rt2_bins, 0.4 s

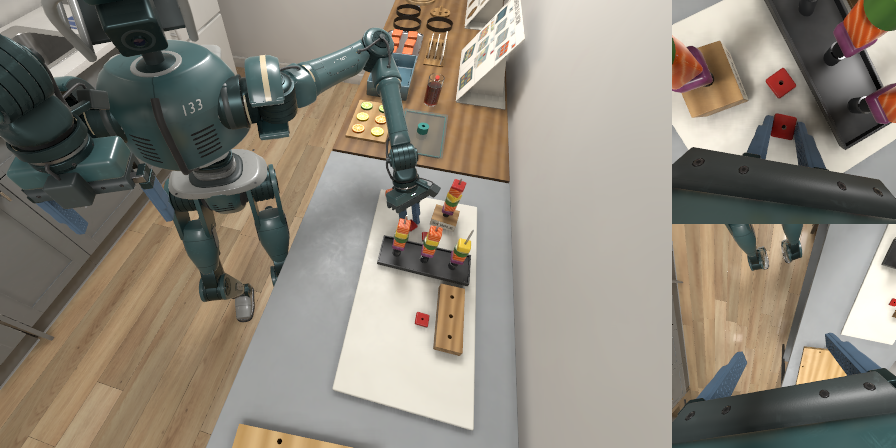R 417 -2 1292, 0 0 -100, 0 100 0, 110. L 239 551 891, 35 15 -93, 39 -92 0, 31. Base. Camera 742 250 1659, -57 9 -81, 18 98 -1

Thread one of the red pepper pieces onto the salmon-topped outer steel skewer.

0 128 128 128 128 128 128 0 132 124 184 128 128 163 193 128 128 128
